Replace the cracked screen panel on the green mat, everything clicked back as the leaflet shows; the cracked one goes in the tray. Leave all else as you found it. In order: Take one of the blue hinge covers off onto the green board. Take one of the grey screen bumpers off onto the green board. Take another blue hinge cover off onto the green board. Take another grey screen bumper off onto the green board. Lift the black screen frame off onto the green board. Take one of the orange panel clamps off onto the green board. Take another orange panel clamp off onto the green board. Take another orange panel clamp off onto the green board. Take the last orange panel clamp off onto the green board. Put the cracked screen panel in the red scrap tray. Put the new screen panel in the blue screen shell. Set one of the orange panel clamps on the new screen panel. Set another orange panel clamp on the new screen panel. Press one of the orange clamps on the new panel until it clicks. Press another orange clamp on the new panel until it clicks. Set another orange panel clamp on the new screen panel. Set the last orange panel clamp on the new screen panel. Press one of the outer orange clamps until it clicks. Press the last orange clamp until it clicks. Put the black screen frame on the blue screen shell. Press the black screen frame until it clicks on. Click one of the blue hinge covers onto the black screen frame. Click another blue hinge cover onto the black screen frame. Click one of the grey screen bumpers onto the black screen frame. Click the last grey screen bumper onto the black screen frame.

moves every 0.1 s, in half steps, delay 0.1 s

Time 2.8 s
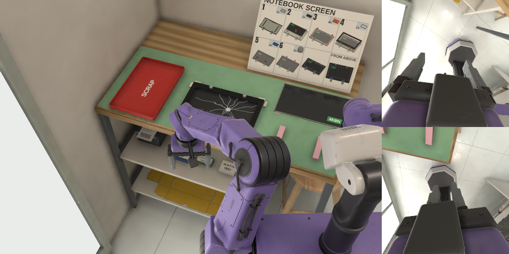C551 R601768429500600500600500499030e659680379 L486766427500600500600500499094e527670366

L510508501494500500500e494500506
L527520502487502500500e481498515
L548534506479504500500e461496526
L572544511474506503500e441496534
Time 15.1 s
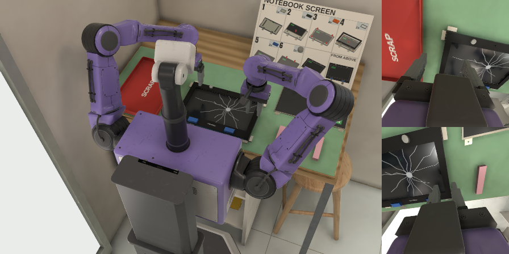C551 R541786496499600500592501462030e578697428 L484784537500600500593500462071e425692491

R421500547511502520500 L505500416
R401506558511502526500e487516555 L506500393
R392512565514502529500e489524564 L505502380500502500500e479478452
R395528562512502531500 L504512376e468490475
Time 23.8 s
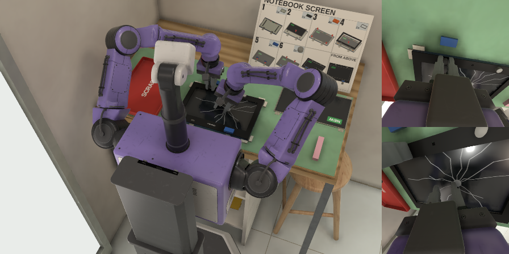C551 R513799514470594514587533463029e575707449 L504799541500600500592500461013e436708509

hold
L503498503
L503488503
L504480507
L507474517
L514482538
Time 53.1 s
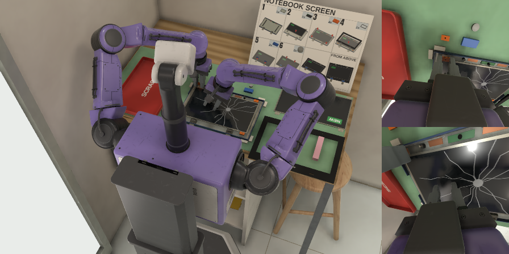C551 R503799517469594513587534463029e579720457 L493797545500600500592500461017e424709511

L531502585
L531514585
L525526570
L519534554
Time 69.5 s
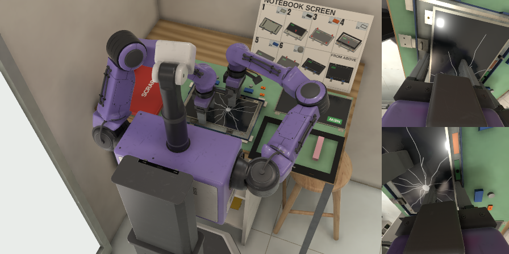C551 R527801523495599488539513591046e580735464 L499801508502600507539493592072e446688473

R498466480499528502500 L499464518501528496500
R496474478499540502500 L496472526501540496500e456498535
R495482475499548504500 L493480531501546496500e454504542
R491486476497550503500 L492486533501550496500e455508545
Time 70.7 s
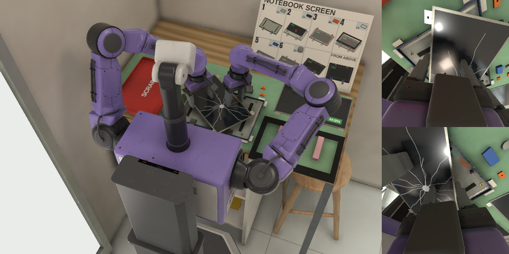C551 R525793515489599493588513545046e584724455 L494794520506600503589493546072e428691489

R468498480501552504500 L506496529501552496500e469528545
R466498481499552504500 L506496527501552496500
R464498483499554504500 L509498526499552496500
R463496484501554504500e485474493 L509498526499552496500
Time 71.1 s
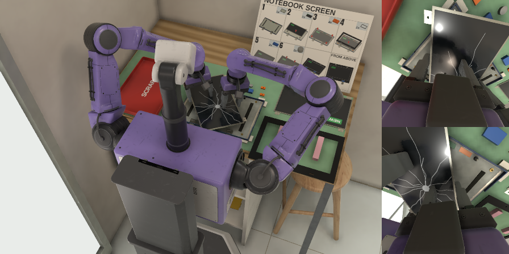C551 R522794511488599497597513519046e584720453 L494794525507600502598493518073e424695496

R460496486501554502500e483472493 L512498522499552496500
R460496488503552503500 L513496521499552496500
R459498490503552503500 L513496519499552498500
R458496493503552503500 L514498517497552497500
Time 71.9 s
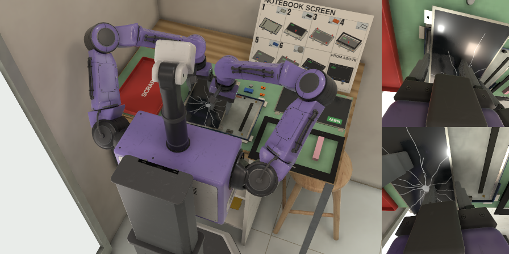C551 R511794507488599504593512464046e576710451 L495793533507600498593493464072e420704506

hold
hold
hold
Le504494495
Le522474475
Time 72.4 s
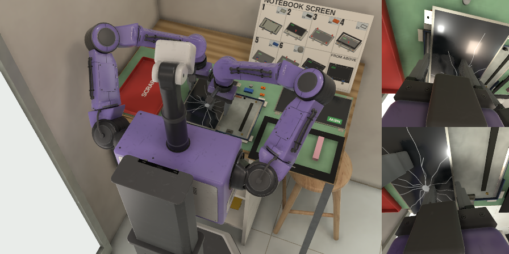C551 R511794507488599504591512461046e575709451 L495793534507600497592493461073e420704507

Le541456454
R496496505 Le559448438
Le565450432
Le570456429
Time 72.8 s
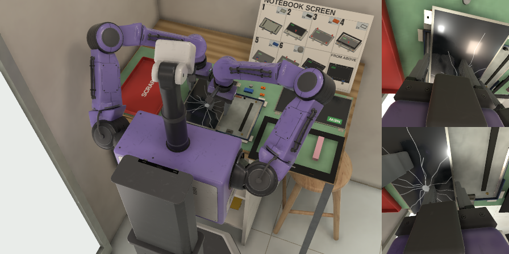C551 R511794506488599504591512461047e575709451 L495794533507600497592493461073e425699501

Le557468442
hold
hold
hold
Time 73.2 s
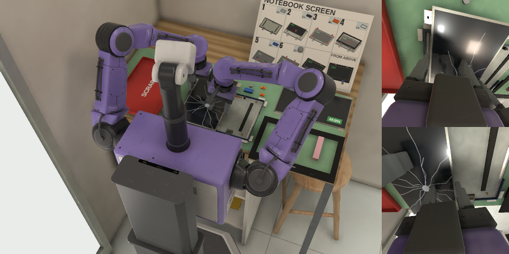C551 R511794506488599504591513461046e575709451 L495793533507600497592493461073e435693492

hold
hold
hold
B500500505
B500500519
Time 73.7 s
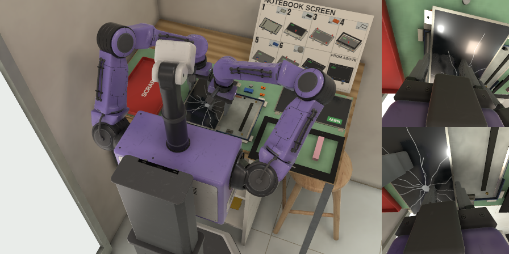C551 R511794506488599504591513461046e575709451 L495793533507600497592493461072e436693491

B500500538
R491496508 L502500494 B500500554
B500500561
R489496507 B500500558
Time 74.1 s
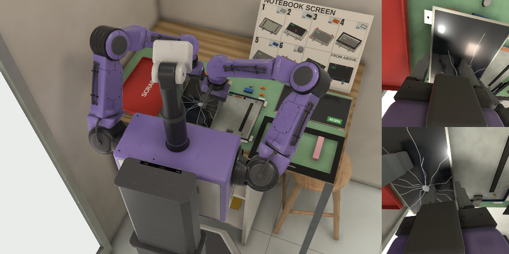C551 R502794509488599503594513470046e571709460 L485793535507600498595493469072e429693488

B500500547
L509498492499498498500 B500500529
R498496506 L511498493
L512498493
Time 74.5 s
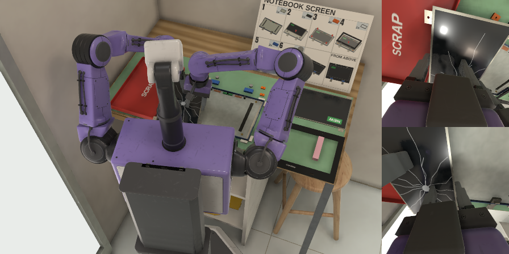C551 R488794512488599501598512483046e564709473 L467793535507600499598493483073e419693481

hold
hold
R493496504
hold
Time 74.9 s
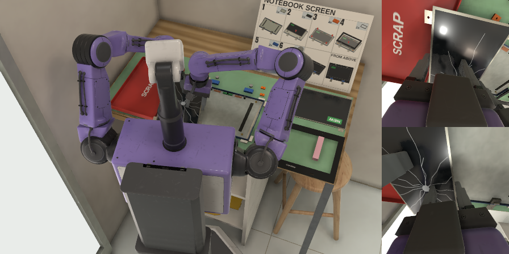C551 R489794512487599501598513483046e564709473 L468793535507600500598493483073e419693480

hold
hold
R482496511503502503500 L498498501497502495500
R464496520503506503500 L482498511499506496500
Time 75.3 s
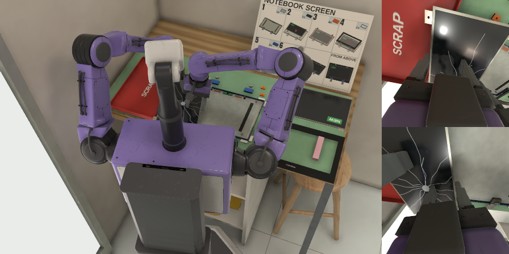C551 R489794512488599501598512483046e564709473 L468793535507600500598493483073e420693480

R442496532504510501500 L463500526499510496500
R422498543504512501500 L444500539499512496500
R402498554506516502500e407508536 L428500551499514496500
R390498560506518502500e395516537 L417498560501516496500
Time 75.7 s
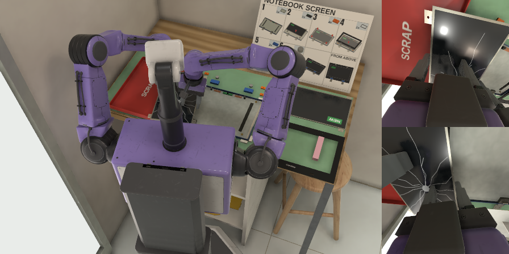C551 R483794516488599502597512479046e557709476 L463793539508600500597492479073e415694482

R385496563506518502500e389522535 L412500561499518496500
R385496561506518502500e391528529 L415500560499518496500
R395496556505516504500 L423500554499516498500
R407496551505516504500 L433500547499514498500
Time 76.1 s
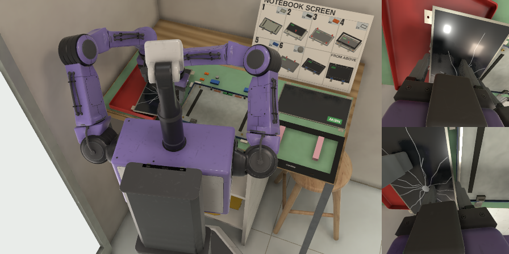C551 R467794524490599504595511470046e540712481 L449793549509600500595491470073e406698486

R422496543505514504500 L445500537498512499500
R434496536505512504500 L458502529498510499500
R451500529 L471504520498508499500
R466504523 L482508511497506497500
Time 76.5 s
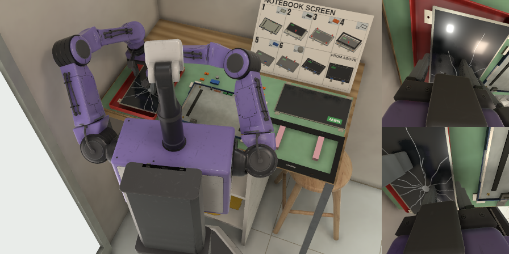C551 R454794530491599505592511463046e527716484 L438793557509600500592491463073e401701489

R478504516503504503500
R488500511
L504502493
hold
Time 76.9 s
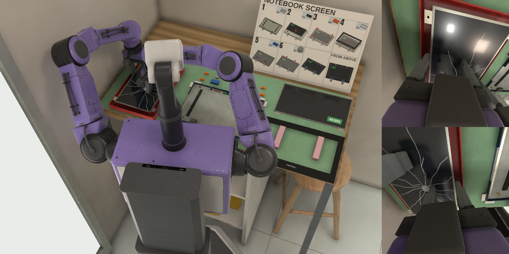C551 R450795532491599505591511461047e523719484 L435794560509600499591491460073e399703491

hold
R496510507 L506516494
R495522509501500502500 L506530494
R496532507e498522512 L506538494495500496500
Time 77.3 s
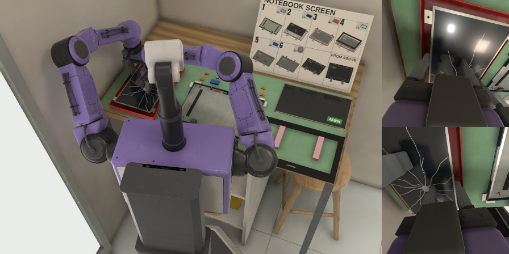C551 R450795532491599505591511460046e522719484 L435795560509600499591491460073e399703491

R495530509 L506536494
R496520507 L506524494
hold
hold
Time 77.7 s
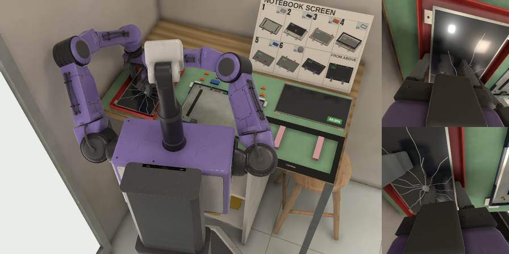C551 R450800533491599504591510460046e522722486 L434800560510599498591490460073e399706493

hold
R499498504 L504502495
R501498502 L501502496
R504498501 L498502499
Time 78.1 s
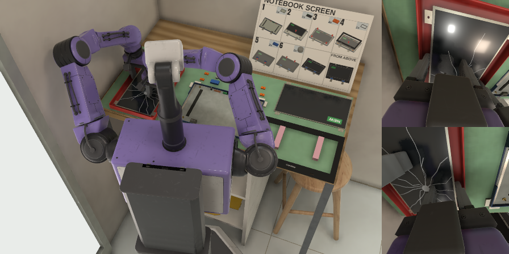C551 R450801533490599505591511460046e522722486 L434800560510599498591490460072e399706493

R504496499 L498500501
R504484499 L498488501498498499500
R503470497 L498474501
R502458499 L498460501
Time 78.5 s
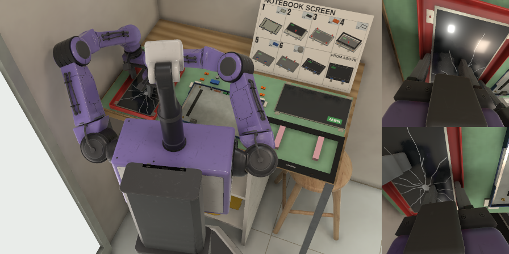C551 R450800532490599506591512460044e523721485 L434800560510599497591490460070e399706493

R501454498 L500454500
R500458500 L501458498
R504468501500498500500 L504468499
R523480507500496500500 L516480496500496500500
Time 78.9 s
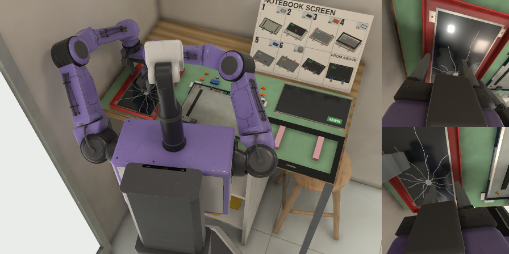C551 R450793532489599506591512460044e524718484 L434793560510599497591489461070e398704491

R551490511500490500500 L533492493500492500500
R584498519499486498500e570496509 L555496490499488502500e530494503
R611500526499482498500e591500509 L575498487499484502500
R631500530499478498500 L591500484499480502500
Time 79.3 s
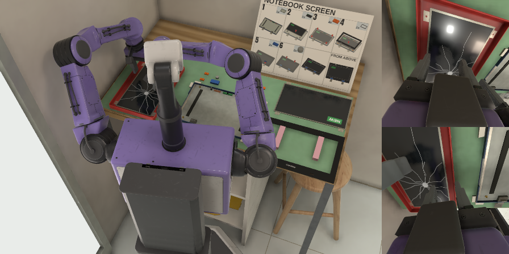C551 R458791534490599506593512465044e529716484 L439791559510599498593490465070e401703490

R639500532499478498500 L600500482499476502500
R643500531499476498500 L605500480499474502500
R643500531499476498500e601514491 L609500479499474502500
R645500532499476498500e599520491 L609500479500474500500
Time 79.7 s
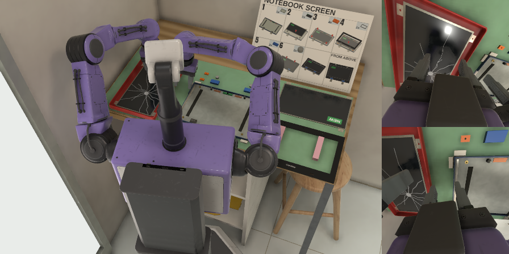C551 R480791539490599504597511477044e545716484 L455791556509600499597491477070e411701491

R644502534499476498500e594524487 L608500481500474500500
R644500534499476498500e584524484 L608500481500474500500
R643500533499476498500e579526482 L608500481499474502500
R643500531499476498500e572528482 L606500480499476502500
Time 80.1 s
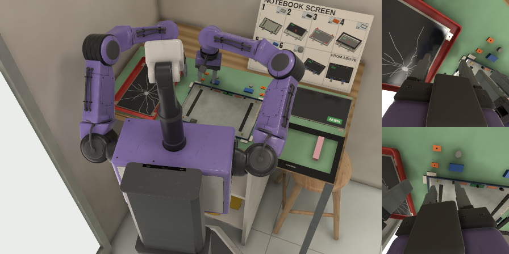C551 R503791545490599502599510490044e561719482 L472792553508600500599492491070e423701490

R643500533499476496500e564528482 L603500479499476502500
R641502533499476496500e555528483 L596500481500478500500
R635502531499478496500e548528486 L589500483500480500500
R622500527499480498500 L577500486500482500500
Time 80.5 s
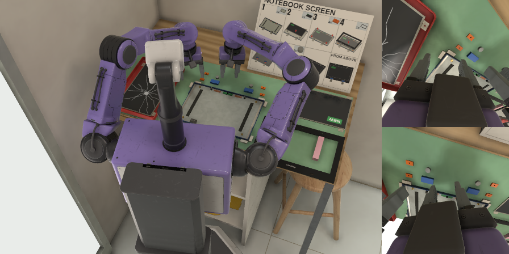C551 R525791550491600500600509504044e572724479 L488792550507600501600493505070e435703489

R606500524499484498500 L567500487500484500500
R584506519499486498500 L554506489500486500500
R562512515499488498500 L540510493500488500500e520516504
R537512509 L523512494
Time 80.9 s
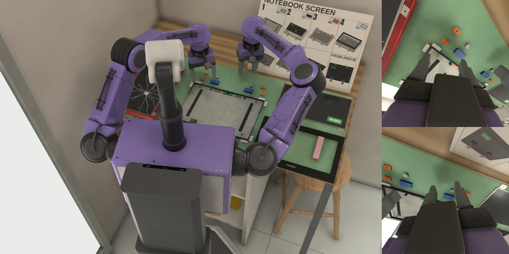C551 R542792554492600499599508513044e578728477 L499792548507600501599493513070e443706488

R520508504
hold
hold
L500498500
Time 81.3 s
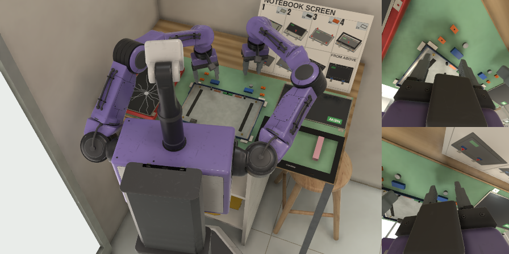C551 R546793555493600498598507516044e579729477 L501793548507600501599493516070e445707489

hold
hold
L500500500 B500500497
B500500487
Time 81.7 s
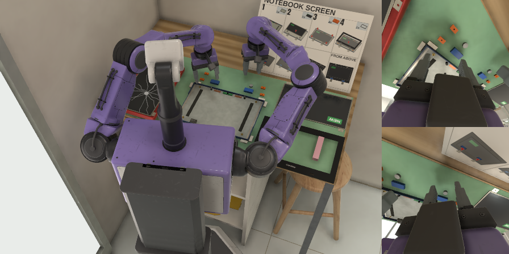C551 R546793555493600498599507516044e579729477 L501793548507600501599493516070e445707489

B500500472
B500500457
R505500497 L505500497 B500500445
B500500435
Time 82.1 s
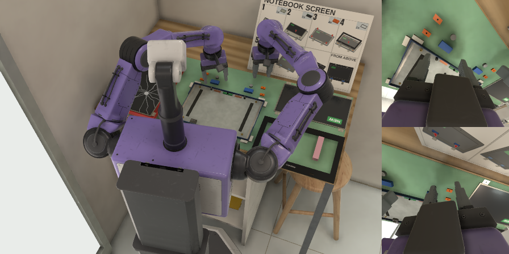C551 R557793548493600499600507507044e583729470 L512793545507600500600493507070e450707491

B500500427
R501498498 L502498499 B500500423
B500500422
B500500424
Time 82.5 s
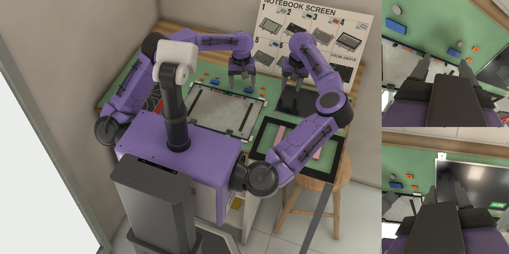C551 R584793527493600500599507486044e592729447 L539793534507600499599493486070e466707495

B500500429
B500500437
L498500501 B500500447
B500500460
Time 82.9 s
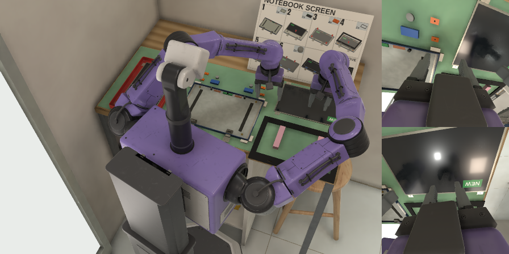C551 R604793504493600502594507467044e596729423 L561793519506600498594493467070e482708495

R498500501 B500500474
R497500503 L497500503 B500500489
R496500505
L497500503
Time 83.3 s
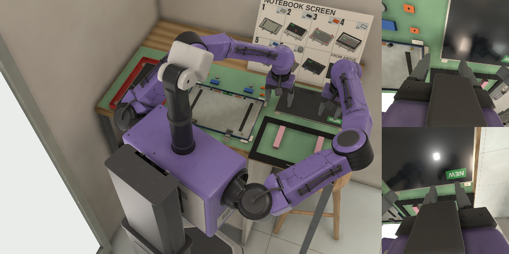C551 R609793495493600502592507461044e596729412 L568793513506600497592493461070e489707494

L498500501
hold
hold
R510500507500500500540 L510500507500500500524e505512512
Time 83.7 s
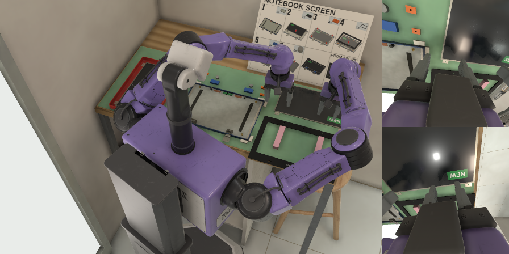C551 R609793496493600502592507461044e596729413 L567793514506600497592493461070e489707494

R521500519500500500540 L522500517e511526524
R540502533500500500540 L543502532e524548530
R554506544500500500517 L556506544
R561516548 L561516548
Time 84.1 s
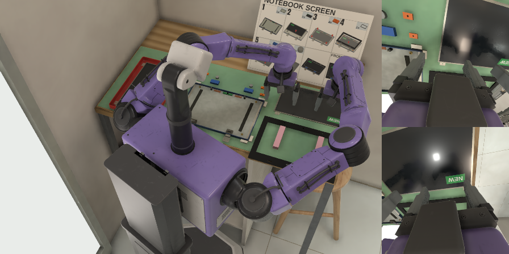C551 R612793499493600502592507461094e595730416 L571793517506600497592493461094e490711497

R559528545 L557526545
R545538537 L544538532
R530542524 L531542522e526566518
R515540513 L518540510e514546515
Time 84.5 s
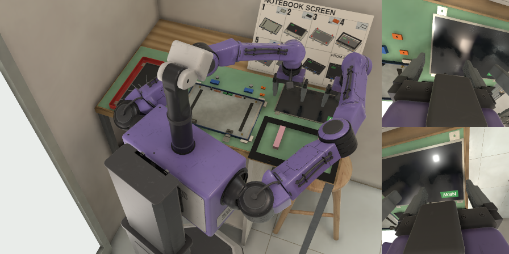C551 R621797506492600502592508461094e591737427 L579797524506600497592493461094e497724500

R506532506 L509532505
R501520502 L503520503
hold
R498504501 L502506499
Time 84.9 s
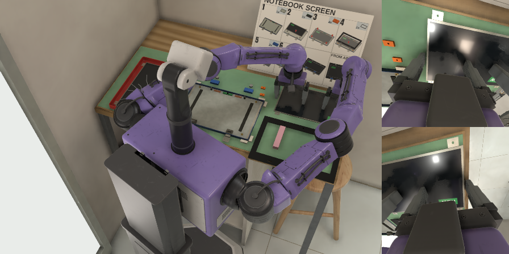C551 R622802507493600502592507461094e590741430 L581802525506600497592493461094e499730502

R493504502 L507506496
R491504503 L510504495
R488502505 L512502493
R490502505 L512502495
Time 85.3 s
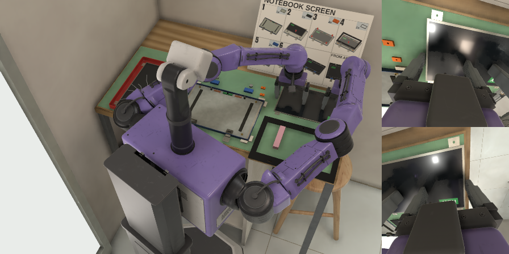C551 R622802507494600502592506461094e590740430 L581802524505600498592494461094e500731501

R493500504 L509500497
R493488504 L509488497
R491474503501498502500 L506474494499498496500
R485460495501490502500 L496460474499490496500
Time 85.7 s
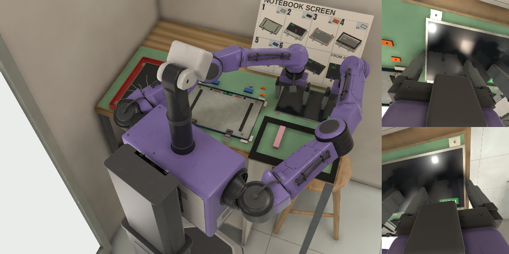C551 R622802507494600502592506461094e590740430 L582802524504600498592495461094e500732501

R474454484501480502500 L480454450499480496500e469424491
R462464467501470502500 L464464418499470496500e457404483
R451478456501462504500e531474434 L452476396499464498500e452398473
R443490447501458504500 L446488381499460498500e451404468
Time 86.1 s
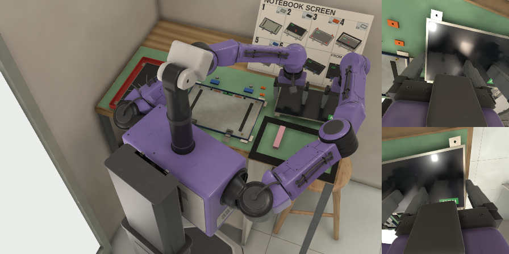C551 R619796504495600501595505471094e591736426 L578796517506600499596494471094e497722499

R438496443501456504500 L444494374499458498500e455414457
R434496442501456504500 L442496374499456498500e457426456
R430496441501456504500 L445496372499456498500e461436450
R430496441501458504500 L448496375499458498500e463446455
